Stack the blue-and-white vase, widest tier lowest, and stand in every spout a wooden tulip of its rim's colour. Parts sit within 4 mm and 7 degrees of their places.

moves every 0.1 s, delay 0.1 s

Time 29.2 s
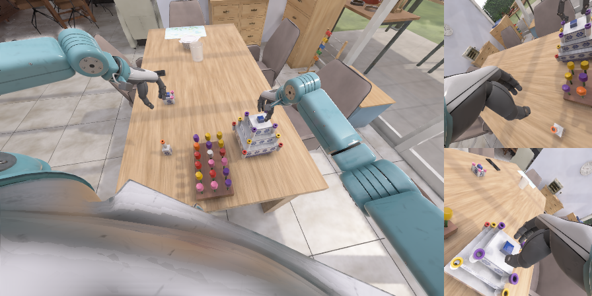C557 R542611367499600502477498597042t515518624i521575625m504575625e576575277 L439590360500600500454500411041t515481624i521425626m504425625e373536291 E522557

R535488466499500500500
R538492462
R539496461
R540499461
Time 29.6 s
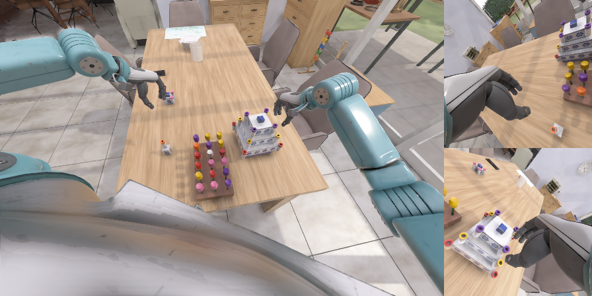C557 R556606353499600502477498597041t515518624i521575625m504575625e591580266 L439590360500600500454500411041t515481624i521425626m504425625e373536291 E522557

R540501461
R538501463498500499500
R535501466
R530500472
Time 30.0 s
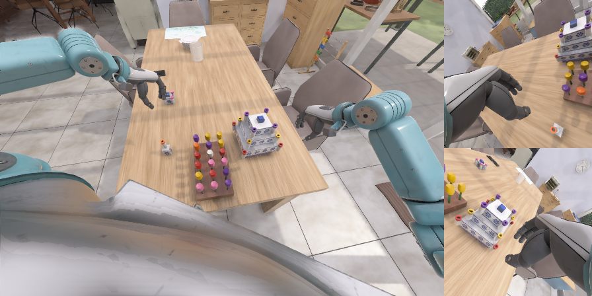C557 R573605337500600501477499597041t515518624i521575625m504575625e604582250 L439590360500600500454500411041t515481624i521425626m504425625e373536291 E522557

R525499478e519493474
R518498484
R511498490
R505499495
